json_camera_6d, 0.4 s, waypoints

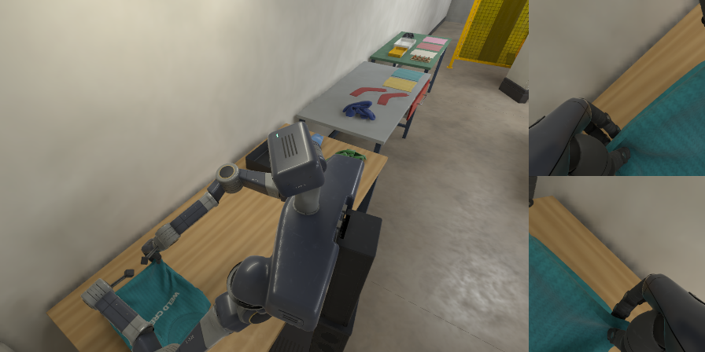R -440 348 1193, 3 78 63, -89 -26 36, 3, tips 12 39 123, 18 57 125, 8 57 125, -10 43 56, -22 42 51. L -556 458 1064, 4 78 62, 74 40 -54, 1, tips 19 -41 123, 20 -60 125, 1 -54 123, -10 -43 56, -22 -42 51. Base. Camera 1987, 0 -77 -64
{"right": {"position": [-0.440, 0.348, 1.193], "rotation": [-0.445, 0.575, -0.686, -0.895, -0.257, 0.365], "gripper": 0.003, "thumb": [0.012, 0.039, 0.123], "index": [0.018, 0.057, 0.125], "middle": [0.008, 0.057, 0.125], "ring": [-0.010, 0.043, 0.056], "little": [-0.022, 0.042, 0.051]}, "left": {"position": [-0.556, 0.458, 1.064], "rotation": [0.671, -0.482, 0.564, 0.741, 0.397, -0.541], "gripper": 0.001, "thumb": [0.019, -0.041, 0.123], "index": [0.020, -0.060, 0.125], "middle": [0.001, -0.054, 0.123], "ring": [-0.010, -0.043, 0.056], "little": [-0.022, -0.042, 0.051]}, "base": [0.000, 0.000, 0.000]}

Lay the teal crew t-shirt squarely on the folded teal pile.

{"right": {"position": [-0.470, 0.370, 1.238], "rotation": [-0.450, 0.575, -0.683, -0.891, -0.233, 0.391], "gripper": 0.000, "thumb": [0.021, 0.076, 0.102], "index": [0.020, 0.039, 0.116], "middle": [0.005, 0.039, 0.115], "ring": [-0.011, 0.042, 0.056], "little": [-0.021, 0.041, 0.051]}, "left": {"position": [-0.587, 0.480, 1.108], "rotation": [0.672, -0.474, 0.569, 0.739, 0.370, -0.563], "gripper": 0.000, "thumb": [0.020, -0.074, 0.104], "index": [0.020, -0.039, 0.116], "middle": [0.005, -0.041, 0.116], "ring": [-0.010, -0.043, 0.056], "little": [-0.021, -0.041, 0.051]}, "base": [0.000, 0.000, 0.000]}
